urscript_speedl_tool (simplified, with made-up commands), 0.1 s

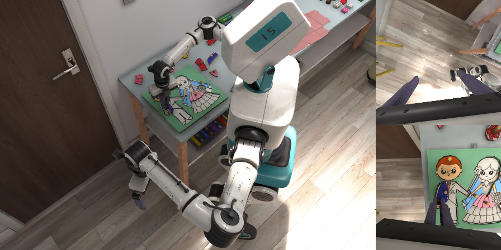R -136 1242 924, 0 100 0, 86 0 51, 10. L -156 1037 410, 0 100 0, 28 0 96, 128. Base. Camera 1304, -2 84 54, 100 2 0

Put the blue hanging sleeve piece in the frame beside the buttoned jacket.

right: speedl(in_tool([-0.003, -0.011, 0.054, 0.00, 0.00, 0.00]), a=5)
right: rq_move(255)
left: speedl(in_tool([0.000, 0.000, 0.000, 0.00, 0.00, 0.00]), a=5)
left: rq_move(0)
set_base([0.000, 0.000, 0.00])
